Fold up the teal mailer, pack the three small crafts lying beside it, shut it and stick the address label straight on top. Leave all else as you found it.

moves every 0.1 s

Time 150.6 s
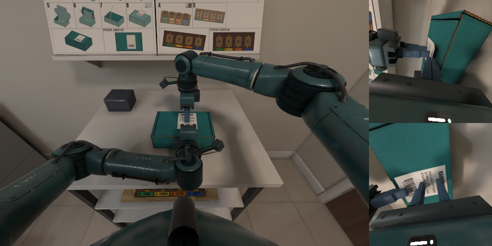C542 R503592354500600500502500600029e562537309 L504591339501529596500596471000e429581297 E500542

R500507500505500500500e507496499 L500498500501500500514
R500505499510500499500 L500498499
R500505500508500499500 L500498492e501498502
L499500483500500500500
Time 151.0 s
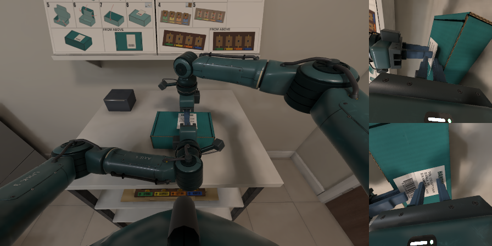C542 R502592353500600508501492600030e565534308 L503589337500527596500596473014e430580297 E500542

L494497478
R501503502 L486493480
R501495496 L476487488
R501488489 L466483496498500500500
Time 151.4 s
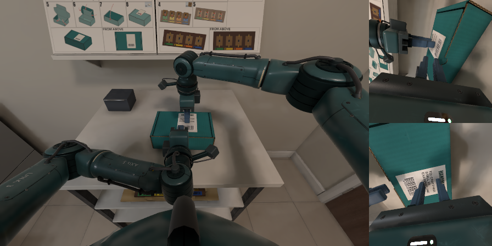C542 R503590352500600509502491600028e566534308 L496585329501528596500596472014e425580296 E500542

R500491481 L455481507490500500500e453480493
R499501477501500500500 L447483515480500501500e445473488
R500510485 L443484519476500501500e444471482
R500513495 L443483519475501501500
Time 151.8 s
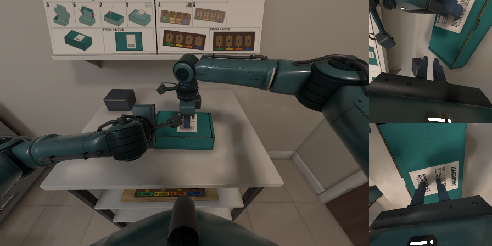C542 R503591345500600510502490599028e570533307 L472577336501554584499584446014e403570291 E500542

R500509499 L444483518475501501500
L449485516478500500500
L470491509486500499500
L490497503
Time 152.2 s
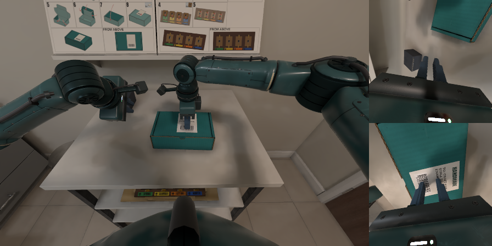C542 R503592345500600510502490599028e571533307 L455571341502574567499567426014e389559283 E500542

hold
hold
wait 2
L501502501
hold
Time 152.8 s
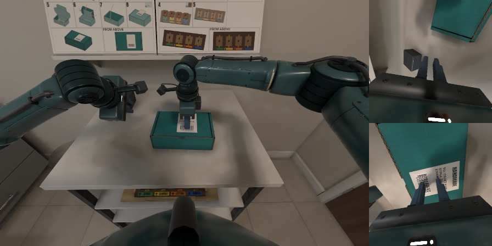C542 R503592345500600510502490600028e571533307 L455571341501574567499567426014e389560283 E500542

hold
hold
R499493500495500500500 L500500500500500500536
R501479499492502501522
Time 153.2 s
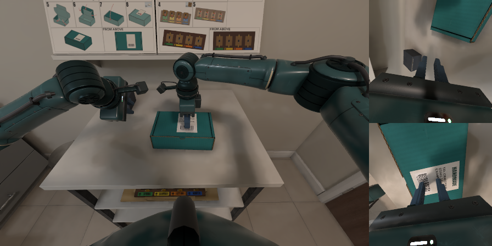C542 R503589345500600505502495600028e570533307 L455572341501574567499567426024e389560283 E500542

R506467498496512505500
R515464496501523509500
R530468492504529510500e547485485
R543474488505529510500e559487477
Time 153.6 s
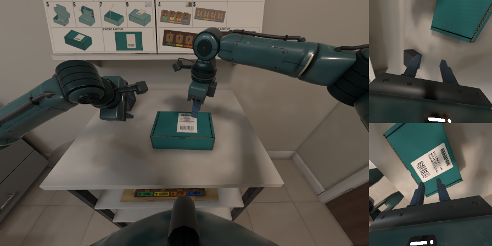C542 R512575342489599509537496593034e582528304 L455572341502574567499567426050e389560283 E500542

R549480485505526510500e563494470
R552486485504523509500
R553491485503520507500
R554494484503518506500
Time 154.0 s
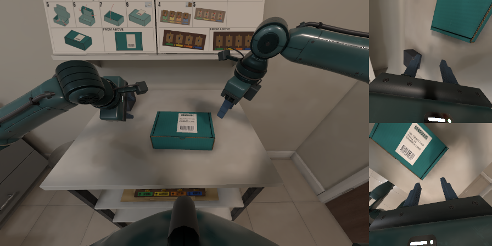C542 R533569336481596519564497577050e608527289 L455572341502574567499567426050e389560283 E500542

R553496484503516506500
R548498486502514505500
R529500492501508503500
hold
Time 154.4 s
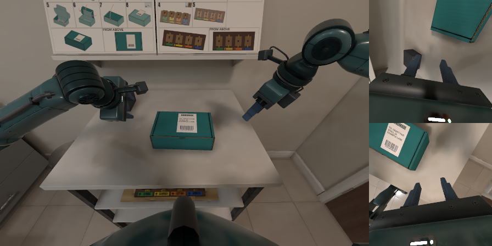C542 R552568330478594527578500562050e623532272 L455572341501574567499567426050e389560283 E500542

R500501500
hold
hold
hold
R500500501
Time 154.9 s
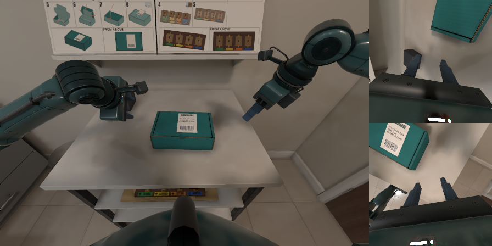C542 R552568330478594527578500563050e623532272 L455572341501574567499567426050e389560283 E500542

R501500501
L500499500
hold
L499500500
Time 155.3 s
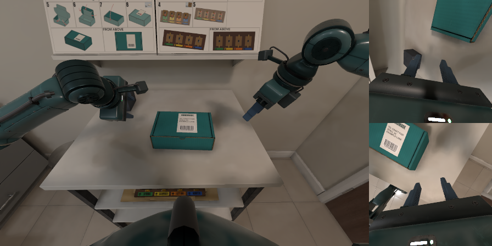C542 R552568331478594527578500563050e623532272 L455571341501574567499567426050e389559283 E500542

hold
hold
hold
hold
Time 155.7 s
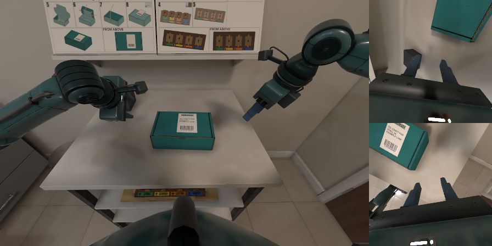C542 R552568331478594527578500563050e623532272 L455572341501574567499567426050e389559283 E500542

hold
hold
hold
hold
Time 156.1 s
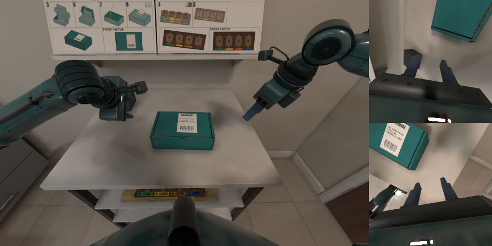C542 R552568331478594527578500563050e623532272 L455572341501574567499567426050e389559283 E500542

done
